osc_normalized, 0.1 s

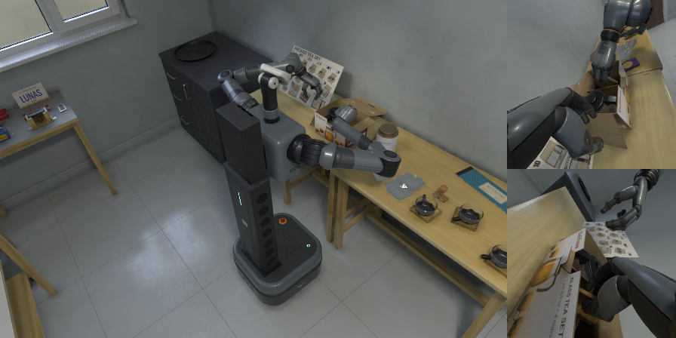R 528 20 873, 45 2 -89, 29 94 17, 16, tips 17 31 123, 25 63 124, 6 63 124, -13 40 67. L 488 233 954, -1 0 -100, -60 80 1, 36, tips 16 -20 124, 26 -73 125, 6 -73 125, -13 -40 66. Base. Camera -653 -1007 2055, 36 63 -69, 80 -58 -11

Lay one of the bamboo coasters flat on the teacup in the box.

[0.000, -0.005, -0.001, 0.000, 0.000, 0.000, 0.83, -0.001, 0.006, 0.000, -0.001, -0.008, 0.000, 0.000, -0.015, 0.000, 0.000, 0.000, 0.000, 0.000, 0.000, 0.000, 0.000, 0.000, 0.000, 0.24, 0.000, 0.000, 0.000, 0.000, 0.000, 0.000, 0.000, 0.000, 0.000, 0.000, 0.000, 0.000, 0.000, 0.000, 0.000]
